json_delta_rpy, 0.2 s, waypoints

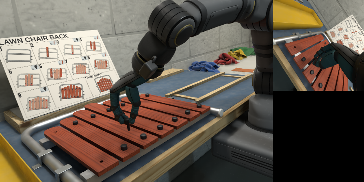R 188 512 103, 1 0 -100, 96 27 1, 8, tips 13 30 104, 20 51 105, 5 50 105. Base. Camera -164 787 289, 72 -63 -27, -68 -73 -10

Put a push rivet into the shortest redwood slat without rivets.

{"arm": {"position": {"x": 0.2, "y": -0.3, "z": 0.3}, "grip": 0.00, "thumb": {"thumb_x": 0.8, "thumb_y": 8.8, "thumb_z": -2.9}, "index": {"index_x": -0.9, "index_y": -4.6, "index_z": -1.6}, "middle": {"middle_x": -0.1, "middle_y": -4.3, "middle_z": -1.8}}, "base": {"forward": 0.2, "left": 44.0, "turn_left": 0.0}}
